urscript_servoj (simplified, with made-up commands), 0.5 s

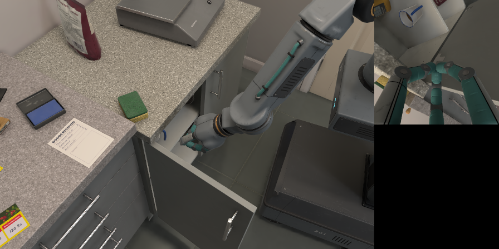R joints -50 51 97 -87 33 6, 545 403 725, 60 -1 -80, -23 95 -18, 1, tips 0 -10 145, 7 4 146, -7 4 146. Torso joints 391. Camera 358 863 1467, 23 -55 -80, -92 -38 0
servoj([-0.8795, 0.8898, 1.7014, -1.5203, 0.5765, 0.0964])
rq_move(254)
set_thumb([0.000, -0.010, 0.145])
set_index([0.007, 0.004, 0.146])
set_middle([-0.007, 0.004, 0.146])
set_torso([0.391])

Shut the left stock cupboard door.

servoj([-1.0379, 0.8633, 1.5414, -1.0991, 0.5908, -0.1743])
rq_move(249)
set_thumb([0.000, -0.010, 0.146])
set_index([0.008, 0.005, 0.147])
set_middle([-0.009, 0.005, 0.147])
